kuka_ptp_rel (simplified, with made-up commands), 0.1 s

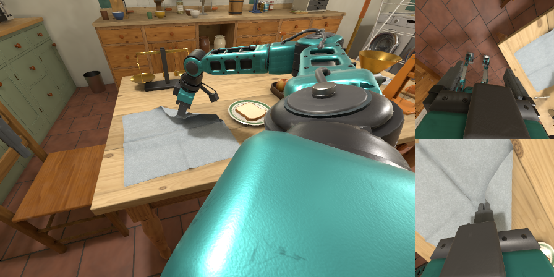R joints 71 88 -82 96 83 -58 -11, 448 -510 80, 38 -2 -93, 34 -93 16, 2. L joints 103 5 -86 76 102 -98 73, 451 -42 242, 0 0 -100, 0 -100 0, 94. Torso joints 135. Camera 82 -73 447, 37 -65 -67, -87 -50 0

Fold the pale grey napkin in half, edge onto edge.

R: PTP_REL {A1 -0.38, A2 1.34, A3 0.06, A4 2.90, A5 0.33, A6 -1.21, A7 -2.52}
